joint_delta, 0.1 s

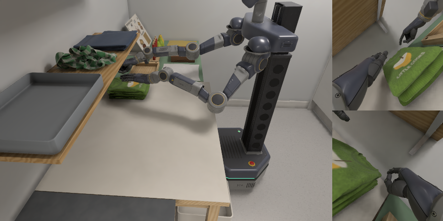R joints -10 78 61 14 -10 -29 -55, 848 -77 851, 46 19 -87, 81 32 50, 0, tips 33 78 94, 29 110 121, 5 40 64, -10 38 59, -22 38 55. L joints 35 63 -64 73 47 -39 8, 717 148 875, 45 -16 -88, -82 33 -48, 30, tips 55 -104 75, 27 -144 97, 5 -154 101, -18 -145 98, -40 -123 85. Torso joints 443. Base. Camera 507 1278 1505, 3 -82 -57, -100 -2 -2

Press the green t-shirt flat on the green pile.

R502495503496507505490500t500501501i500500500m500500501r500500500l500500501 Lt500500500i500501500r500500500l500499499 B500500500
